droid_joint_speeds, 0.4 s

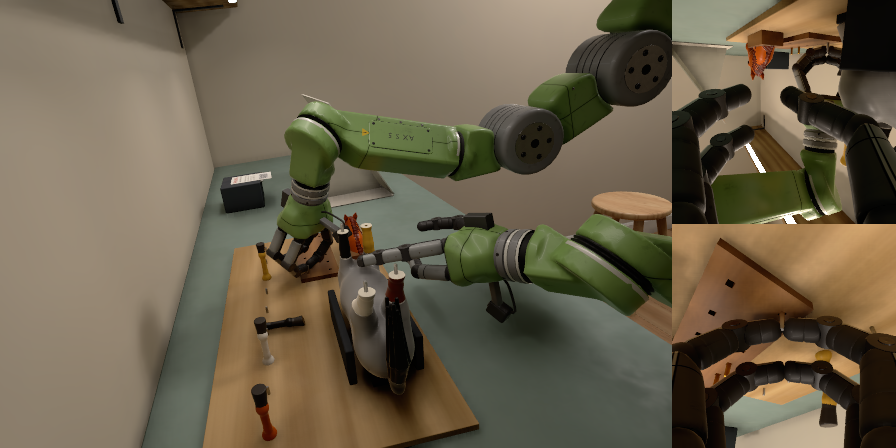R joints 10 22 28 56 129 110 100, 640 -369 27, 19 -31 -93, 85 53 0, 0, tips 18 -9 130, 18 7 130, -18 6 130, -18 -6 130. L joints -28 7 -4 100 75 -58 -134, 494 -205 97, 33 -91 -23, 94 34 -1, 21, tips 18 4 145, 18 -33 147, -18 -33 146, -18 99 132. Torso joints 688. Base. Camera 733 260 359, -24 -89 -38, -94 31 -12

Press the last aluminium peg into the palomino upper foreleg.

[0.00, -0.01, 0.02, 0.01, -0.02, 0.03, -0.02, 1.00, 0.000, 0.008, -0.006, 0.000, -0.011, -0.005, 0.000, -0.010, -0.007, 0.000, 0.011, -0.005, 0.00, 0.00, 0.00, 0.00, 0.00, 0.00, 0.00, 0.83, 0.000, 0.000, 0.000, 0.000, 0.000, 0.000, 0.000, 0.000, 0.000, 0.000, 0.000, 0.000, 0.000, 0.000, 0.000, 0.000]
